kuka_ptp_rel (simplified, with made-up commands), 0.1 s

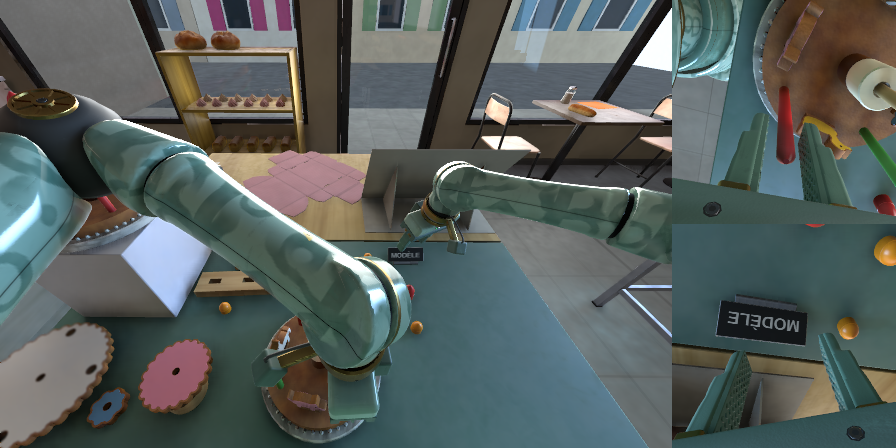R joints 96 41 -97 92 101 -77 50, 588 -191 108, 27 13 -95, -44 90 0, 54. L joints 114 5 -104 126 119 -85 57, 275 -15 145, 0 0 -100, 100 4 0, 25. Torso joints 292. Base. Head 0 41. Camera 169 0 535, 75 0 -66, 0 -100 0

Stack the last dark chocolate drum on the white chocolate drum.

R: PTP_REL {A1 -0.72, A2 1.72, A3 1.04, A4 -0.95, A5 0.65, A6 1.09, A7 -4.29}
L: PTP_REL {A1 1.90, A2 1.02, A3 1.56, A4 -0.26, A5 3.16, A6 -0.79, A7 -1.27}
L: GRIP(36.0)
